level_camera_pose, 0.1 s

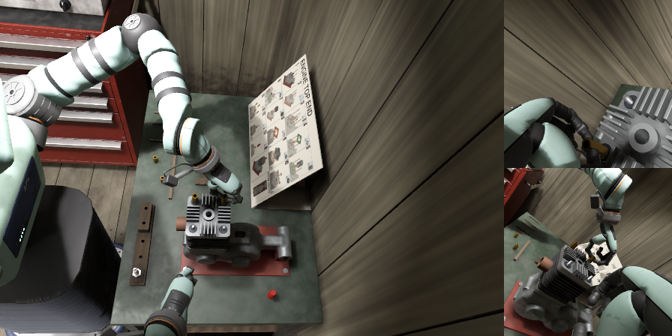R -39 716 146, 7 98 20, 34 -21 91, 14, tips 14 20 91, 14 58 92, 6 36 62. L 36 752 369, 4 100 -1, -95 4 32, 2, tips 14 -28 90, 16 -49 92, 5 -37 57. Base. Camera 1797, 11 85 52, 99 -13 0
R490679287507598520534479591014t500500500i500500500m500500500 L509688342504600499405504532002t500500500i500500500m500500500 B500500500

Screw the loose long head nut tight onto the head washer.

L509688342503600496434505575000t500493497i501509494m500500498
